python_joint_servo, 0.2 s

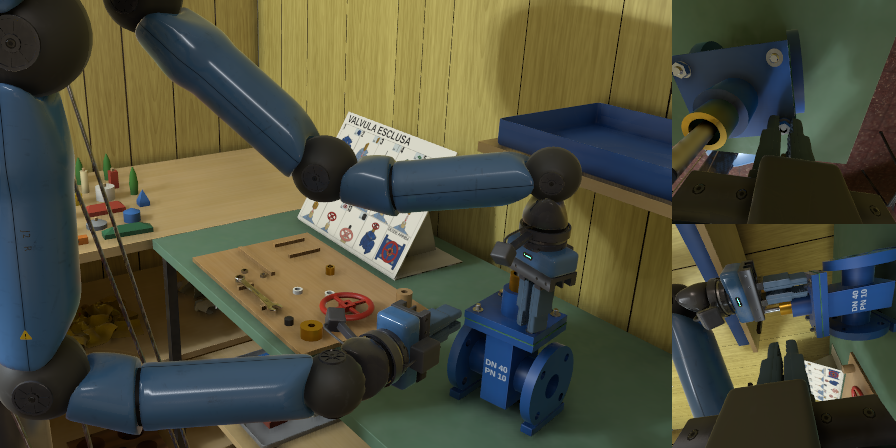R joints -7 -10 102 88 -40 2, 521 -16 1001, 68 73 0, 0 0 -100, 7. L joints -16 44 57 -2 -102 45, 655 59 964, 0 4 -100, 49 -87 -3, 12. Torso joints 730. Base. Camera 373 -938 1497, 0 93 -37, 100 1 2
right.servo_j([-0.125, -0.177, 1.773, 1.543, -0.698, 0.034])
right.gripper.move(0.007)
left.servo_j([-0.279, 0.773, 1.000, -0.037, -1.782, 0.787])
left.gripper.move(0.012)
torso.move(0.730)
base.move(0.000, 0.000, 0.000)

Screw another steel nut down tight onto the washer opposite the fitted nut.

right.gripper.move(0.009)
left.servo_j([-0.278, 0.777, 0.991, -0.034, -1.785, 0.280])
left.gripper.move(0.010)
